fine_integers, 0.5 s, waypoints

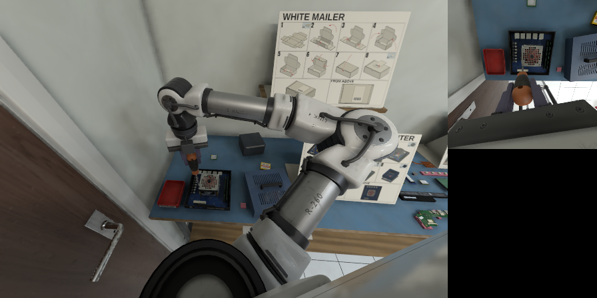R 588 -15 244, 0 -1 -100, -10 -99 1, 31. Base. Head -16 45. Camera 248 -23 621, 68 -20 -71, -28 -96 0
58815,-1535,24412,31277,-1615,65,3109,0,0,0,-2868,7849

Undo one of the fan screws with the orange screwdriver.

58769,-1772,23880,27902,-14259,31,2147,29,53,9,-2855,7848
